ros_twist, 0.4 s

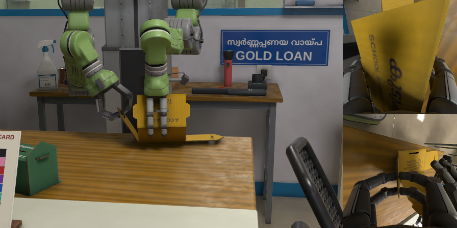R 470 -10 80, 8 53 -84, -6 85 53, 0, tips 17 -10 130, 18 4 129, -18 5 128, -18 -10 129. L 509 90 84, -31 0 -95, 95 0 -31, 126, tips 19 74 147, 18 -74 146, -18 -74 146, -18 74 146. Base. Camera 1882 120 442, -97 1 -25, 1 100 -1

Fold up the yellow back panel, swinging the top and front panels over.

right_twist: {linear: {x: 0.017, y: -0.012, z: -0.017}, angular: {x: 0.14, y: 0.21, z: 0.01}}
right_gripper: {position: 0.000}
right_thumb: {thumb_x: 0.000, thumb_y: 0.000, thumb_z: 0.000}
right_index: {index_x: -0.003, index_y: 0.000, index_z: 0.002}
right_middle: {middle_x: 0.000, middle_y: 0.000, middle_z: 0.000}
right_ring: {ring_x: 0.000, ring_y: 0.000, ring_z: 0.000}
left_twist: {linear: {x: -0.088, y: -0.001, z: -0.017}, angular: {x: -0.01, y: -0.57, z: 0.01}}
left_gripper: {position: 0.126}
left_thumb: {thumb_x: -0.003, thumb_y: -0.002, thumb_z: 0.002}
left_index: {index_x: 0.000, index_y: 0.004, index_z: 0.002}
left_middle: {middle_x: 0.000, middle_y: 0.000, middle_z: 0.000}
left_ring: {ring_x: 0.000, ring_y: 0.000, ring_z: 0.000}
cmd_vel: {linear: {x: 0.000, y: 0.000}, angular: {z: 0.000}}
